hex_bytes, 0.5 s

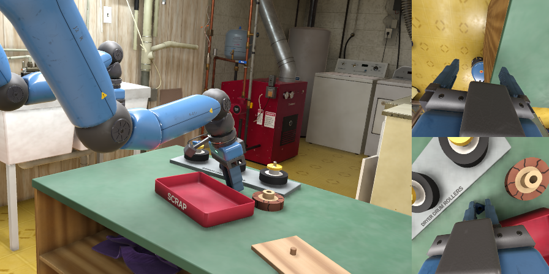R 102 367 973, 31 94 14, 41 0 -91, 23. L -278 298 1215, 0 100 0, 72 0 -69, 94. Base. Camera 385, 2 25 97, 100 -8 0

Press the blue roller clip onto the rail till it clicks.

9D77F8694800800800DE6800800800800800800000800800800
